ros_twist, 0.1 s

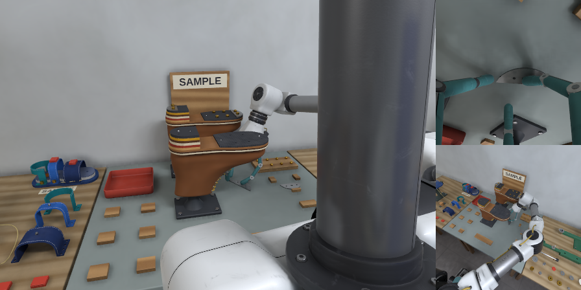R 711 -216 21, -7 40 -91, -99 6 11, 52, tips 0 -33 200, 25 17 199, -29 17 200. Base. Camera -55 122 485, 87 -32 -38, -34 -94 0

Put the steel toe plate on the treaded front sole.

twist: {linear: {x: 0.013, y: -0.076, z: 0.010}, angular: {x: 0.00, y: 0.00, z: 0.00}}
gripper: {position: 0.056}
thumb: {thumb_x: 0.000, thumb_y: 0.000, thumb_z: 0.000}
index: {index_x: 0.014, index_y: 0.001, index_z: 0.000}
middle: {middle_x: 0.000, middle_y: 0.000, middle_z: 0.000}
cmd_vel: {linear: {x: 0.000, y: 0.000}, angular: {z: 0.00}}
